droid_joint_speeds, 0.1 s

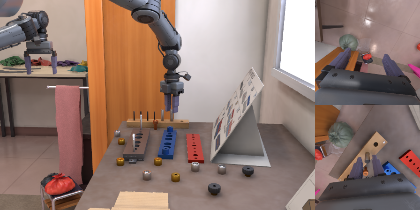R joints 55 55 -84 40 -61 4 -59, 447 -619 81, 0 0 -100, -73 -69 1, 30. L joints 26 -13 -43 86 21 -115 25, 457 -76 249, 0 0 -100, 0 100 0, 94. Torso joints 560. Base. Camera -973 -479 466, 97 -5 -25, -5 -100 0

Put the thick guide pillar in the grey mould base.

[-0.09, 0.04, 0.04, 0.03, 0.10, 0.07, -0.01, 0.68, -0.01, 0.00, -0.01, 0.00, 0.00, 0.00, 0.00, 0.00, 0.000, 0.000, 0.000, 0.00]
